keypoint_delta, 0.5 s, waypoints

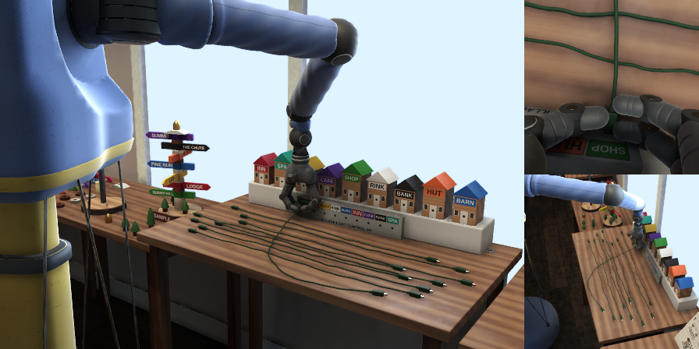R 133 616 1908, 2 100 4, -84 -1 54, 4, tips 0 -15 158, 15 10 160, -15 13 160. Base. Camera 649, 0 25 97, 100 0 0

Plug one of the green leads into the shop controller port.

R499494498517500490484500511t500492501i500511500m500510500 B500500500
